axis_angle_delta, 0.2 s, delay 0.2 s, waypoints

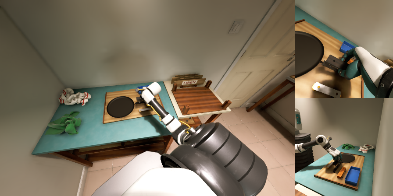R 513 -378 893, 12 14 -98, 89 -45 5, 27, tips 15 26 124, 24 67 125, 6 67 125, -10 42 57, -22 41 52. Base. Head -38 47. Camera 61 -54 1493, 53 -42 -74, -62 -79 1

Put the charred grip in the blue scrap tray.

position: 5.0 -5.0 0.5; rotation: -0.99 -0.13 -0.10 5.0; gripper: 1.2; thumb: 0.2 2.2 -0.6; index: -0.1 -1.1 -0.3; middle: -0.1 -1.1 -0.4; ring: -0.1 0.1 -0.1; little: 0.0 0.0 -0.1
base: 0.0 0.0 0.0
head: 0.1 0.0
